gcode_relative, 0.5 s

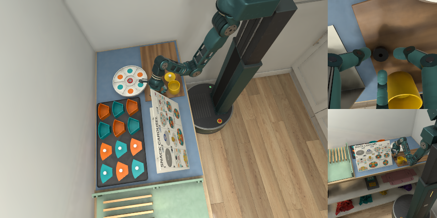R 463 114 62, 0 0 -100, -69 -72 0, 43, tips 0 -31 153, 26 15 152, -26 15 153. Base. Camera 434 668 1117, 1 -37 -93, -99 14 -6

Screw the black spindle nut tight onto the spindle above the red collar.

G91 G1 X-4.5 Y2.7 Z-9.6 A0.0 B0.0 C0.0 S43.5
